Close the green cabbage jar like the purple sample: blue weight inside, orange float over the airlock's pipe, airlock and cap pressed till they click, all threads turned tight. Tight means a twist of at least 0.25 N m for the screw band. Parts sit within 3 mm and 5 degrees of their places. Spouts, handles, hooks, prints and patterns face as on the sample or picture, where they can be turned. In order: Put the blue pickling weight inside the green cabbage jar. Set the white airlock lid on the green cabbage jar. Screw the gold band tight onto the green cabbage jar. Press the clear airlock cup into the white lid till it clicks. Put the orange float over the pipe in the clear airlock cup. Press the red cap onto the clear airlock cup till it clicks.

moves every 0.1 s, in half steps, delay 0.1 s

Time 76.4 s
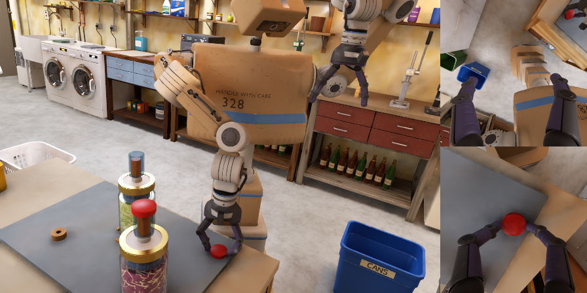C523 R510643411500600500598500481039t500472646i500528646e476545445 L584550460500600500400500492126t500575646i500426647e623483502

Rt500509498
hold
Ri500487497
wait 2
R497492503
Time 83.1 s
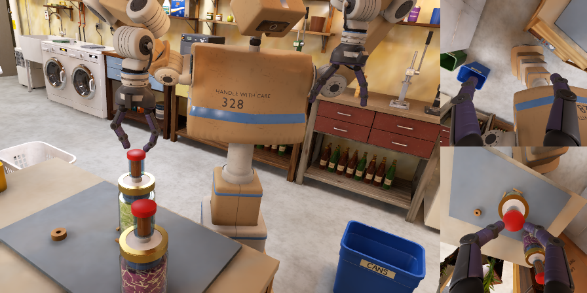C523 R454580424500600500599500484029t500478646i500524647e426501470 L584550460500600500400500492126t500575646i500426647e623483502

Rt500505500i500495500
Rt500505500i500495500
R500500503t500505500i500495500
Rt500505500i500495500
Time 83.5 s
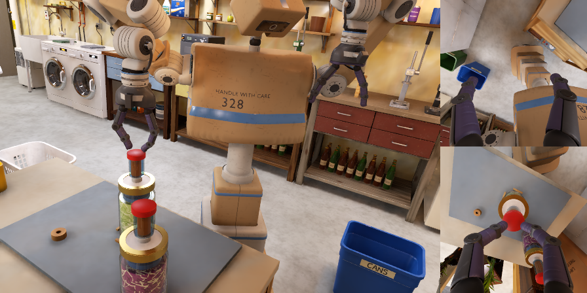C523 R454580424500600500599500484019t500483646i500519647e426502470 L584550460500600500400500492126t500575646i500426647e623483502

Rt500505500i500495500
Rt500505500i500495500
Rt500505500i500495500
R503500503t500505500i500495500
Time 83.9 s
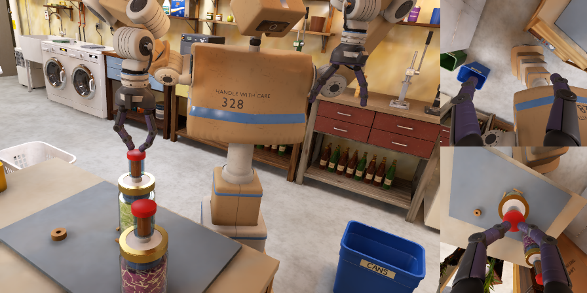C523 R454580424500600500599500484007t500489646i500513647e426502470 L584550460500600500400500492126t500575646i500426647e623483502

R503502503t500505500i500495500
R500502503t500505500i500495500
R500504503t500503500i500495500
R500508503i500497499
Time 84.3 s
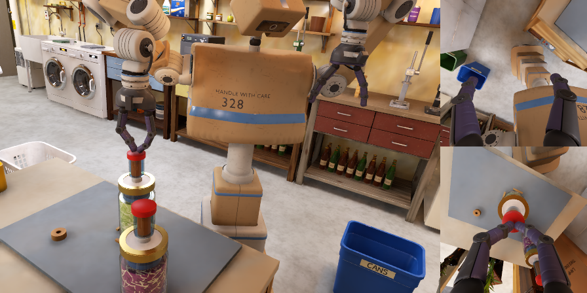C523 R455581424500600500599500484000t500494646i500509647e426502470 L584550460500600500400500492126t500575646i500426647e623483502

R500514503t500504499i500495498
R500520503t500504498i500495498
R500524503e499508494
R500526503
